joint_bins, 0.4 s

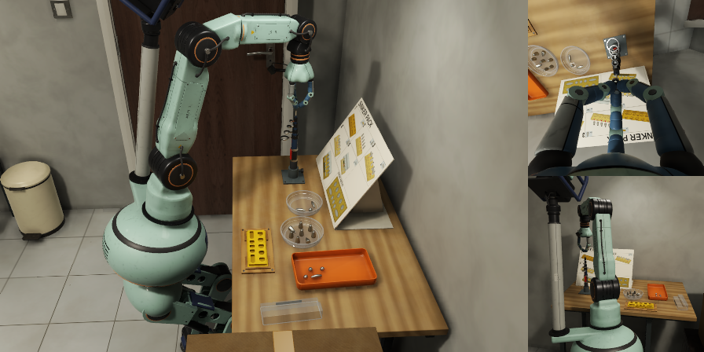R joints -12 0 88 -2 81 -19, 412 79 301, 0 0 -100, 86 51 0, 4, tips 0 -9 146, 9 5 146, -9 5 146. Torso joints 161. Base. Camera -214 -1216 987, 30 77 -56, 93 -36 0

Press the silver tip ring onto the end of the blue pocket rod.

128 128 133 129 125 132 0 128 128 128 128 128 128 128 128 128 128 128 128 128
